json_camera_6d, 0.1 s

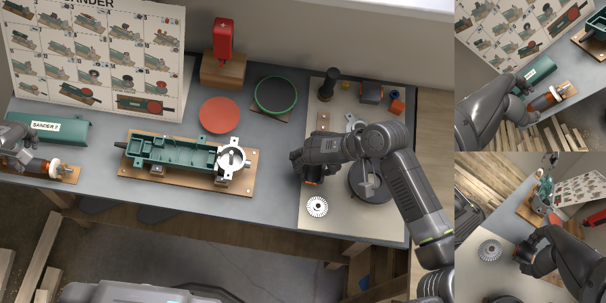R 196 40 1159, 0 36 93, -98 -19 7, 47, tips 15 15 124, 23 77 125, 6 77 125, -9 41 57, -21 40 52. L -449 10 1134, -3 51 86, -16 84 -51, 47, tips 15 -16 124, 24 -78 126, 6 -78 125, -10 -40 66, -21 -39 60. Base. Camera 1143, 0 -36 -93
{"right": {"position": [0.196, 0.040, 1.159], "rotation": [-0.206, 0.912, -0.354, -0.979, -0.193, 0.071], "gripper": 0.047, "thumb": [0.015, 0.015, 0.124], "index": [0.023, 0.077, 0.125], "middle": [0.006, 0.077, 0.125], "ring": [-0.009, 0.041, 0.057], "little": [-0.021, 0.040, 0.052]}, "left": {"position": [-0.449, 0.010, 1.134], "rotation": [0.986, 0.157, -0.057, -0.164, 0.844, -0.511], "gripper": 0.047, "thumb": [0.015, -0.016, 0.124], "index": [0.024, -0.078, 0.126], "middle": [0.006, -0.078, 0.125], "ring": [-0.010, -0.040, 0.066], "little": [-0.021, -0.039, 0.060]}, "base": [0.000, 0.000, 0.000]}

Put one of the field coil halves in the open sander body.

{"right": {"position": [0.190, 0.024, 1.120], "rotation": [-0.240, 0.905, -0.352, -0.971, -0.224, 0.084], "gripper": 0.032, "thumb": [0.017, 0.037, 0.120], "index": [0.022, 0.065, 0.123], "middle": [0.006, 0.066, 0.122], "ring": [-0.010, 0.041, 0.057], "little": [-0.021, 0.040, 0.052]}, "left": {"position": [-0.450, 0.010, 1.134], "rotation": [0.986, 0.157, -0.057, -0.164, 0.844, -0.510], "gripper": 0.047, "thumb": [0.015, -0.016, 0.124], "index": [0.024, -0.078, 0.126], "middle": [0.006, -0.078, 0.125], "ring": [-0.010, -0.041, 0.066], "little": [-0.021, -0.039, 0.060]}, "base": [0.000, 0.000, 0.000]}
